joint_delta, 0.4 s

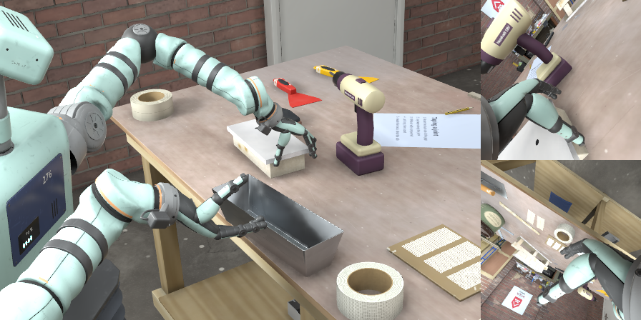R joints 85 67 -54 132 63 -67 -87, 515 -63 289, 84 47 27, 16 28 -95, 81, tips 13 -9 104, 18 87 105, 3 87 105. L joints 24 109 -34 108 80 -56 86, 452 537 51, 1 0 -100, -81 -58 0, 81, tips 13 8 104, 18 -88 105, 2 -87 105. Torso joints 232. Camera 777 -922 823, -27 85 -46, 96 26 -7

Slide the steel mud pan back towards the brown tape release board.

Rt500500501i500500500m500500500 L566521555527617372506500t500502500i500498500m500497500
